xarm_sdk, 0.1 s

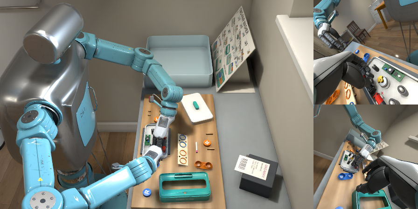R 420 -203 130, 0 25 -97, 42 88 23, 30, tips 15 20 127, 23 77 128, 6 54 116. L 431 -46 53, -7 -3 -100, 26 96 -5, 19, tips 15 -30 124, 24 -64 126, 7 -64 125. Base. Camera 513 -891 1067, -7 73 -68, 100 5 -5
right.set_servo_cartesian([420.4, -202.8, 130.5, 166.8, -5.8, 155.5])
right.set_gripper_position(269)
right.move_thumb(14.9, 20.1, 126.5)
right.move_index(23.0, 77.2, 128.2)
right.move_middle(5.7, 53.7, 115.8)
left.set_servo_cartesian([431.3, -45.5, 53.2, -177.1, -3.2, 164.8])
left.set_gripper_position(170)
left.move_thumb(15.5, -29.7, 124.1)
left.move_index(23.7, -63.8, 125.7)
left.move_middle(6.5, -63.9, 125.4)
base.move(0.0, 0.0, 0.0)

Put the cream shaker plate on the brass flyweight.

right.set_servo_cartesian([420.4, -202.8, 130.4, 166.8, -5.8, 155.5])
right.set_gripper_position(612)
right.move_thumb(14.9, -11.9, 123.3)
right.move_index(16.9, 105.0, 124.4)
right.move_middle(6.1, 43.4, 79.0)
left.set_servo_cartesian([431.3, -45.5, 53.2, -177.2, -3.2, 164.8])
left.set_gripper_position(167)
left.move_thumb(15.5, -29.6, 124.1)
left.move_index(24.2, -64.0, 125.7)
left.move_middle(6.4, -64.1, 125.1)
base.move(-0.1, -0.1, 0.0)
